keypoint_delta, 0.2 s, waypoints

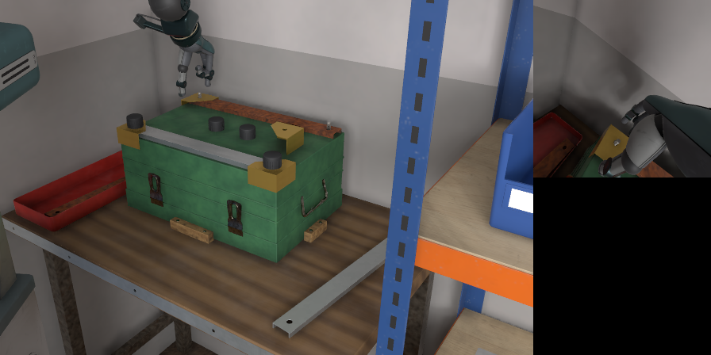R -164 424 1277, -13 99 5, 56 3 83, 50, tips 15 2 124, 15 91 126, 6 44 74. Base. Camera 634, 0 46 89, 100 1 0

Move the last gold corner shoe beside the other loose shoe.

R500514500497500496502500504t500499500i500500500m500500500 B500500500
